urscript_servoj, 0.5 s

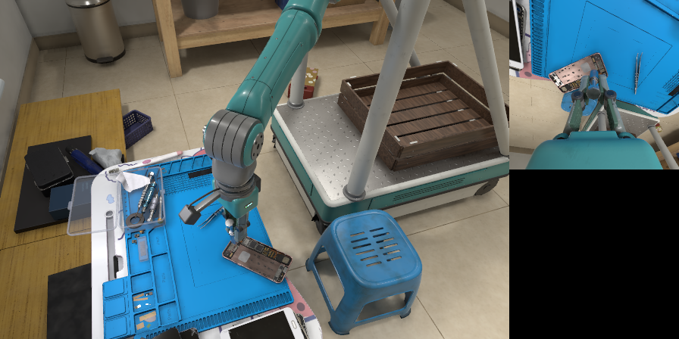R joints -47 38 39 0 -76 24, 769 506 84, 2 1 -100, 40 -92 0, 14. Camera 859 896 673, -21 -66 -72, -95 30 1
servoj([-0.8265, 0.6640, 0.6880, -0.0087, -1.3291, 0.4186])
rq_move(218)

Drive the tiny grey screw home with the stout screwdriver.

servoj([-0.8029, 0.5984, 0.8038, 0.0580, -1.3342, -0.7145])
rq_move(242)
